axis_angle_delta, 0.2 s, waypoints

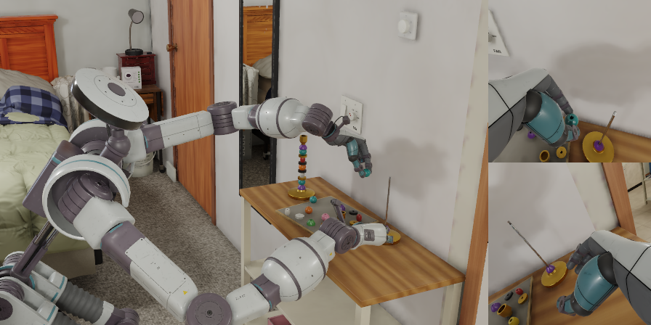R 941 -106 899, 13 85 -50, 99 -16 -1, 59, tips 22 19 153, 30 98 155, 6 98 154. L 982 87 1044, 37 -34 -87, -67 -74 1, 12, tips 22 -34 153, 23 -79 155, 9 -55 84. Base. Camera 370 -1829 1787, 10 93 -34, 99 -10 0

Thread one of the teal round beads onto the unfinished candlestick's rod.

right position: 0.0 0.0 0.1; rotation: 0.42 -0.90 -0.13 0.1; thumb: 0.0 0.0 0.0; index: 0.0 0.0 0.0; middle: 0.0 0.1 0.0
left position: 2.4 -3.2 3.5; rotation: 0.19 -0.37 0.91 0.4; gripper: 0.0; thumb: 0.1 -0.5 -0.1; index: 0.1 0.6 -0.1; middle: 0.0 0.0 0.0
base: 0.0 0.0 0.0
